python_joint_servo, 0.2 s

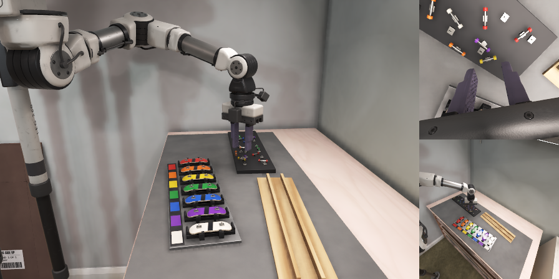R joints -62 104 105 108 81 72 -83, 714 88 73, 0 -1 -100, 66 -75 1, 34. Torso joints 608. Base. Camera 500 -749 375, 13 94 -31, 99 -15 -2
arm.servo_j([-1.083, 1.811, 1.826, 1.876, 1.405, 1.255, -1.451])
arm.gripper.move(0.034)
torso.move(0.608)
base.move(0.000, 0.000, 0.000)

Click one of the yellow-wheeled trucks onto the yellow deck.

arm.servo_j([-1.071, 1.799, 1.852, 1.860, 1.424, 1.242, -1.498])
